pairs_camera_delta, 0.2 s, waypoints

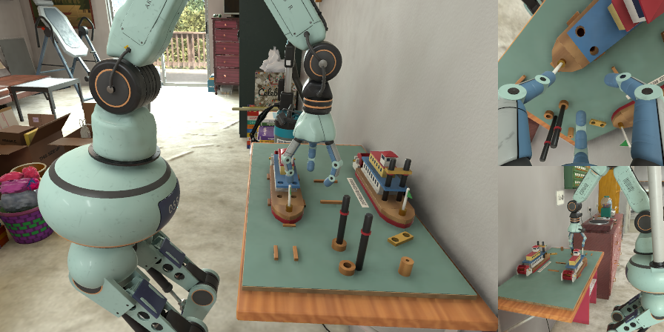R 142 19 743, -2 91 41, 95 -11 29, 77, tips 0 -49 148, 39 23 146, -39 23 147. Base. Camera 451, 1 -91 -42

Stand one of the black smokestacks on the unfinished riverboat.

position x=+0 y=-1 z=-1 rotation rx=+0.1 ry=+0.1 rz=-0.2 grip=-2 thumb thumb_x=+0 thumb_y=+3 thumb_z=-1 index index_x=+0 index_y=+0 index_z=+0 middle middle_x=+0 middle_y=+0 middle_z=+0
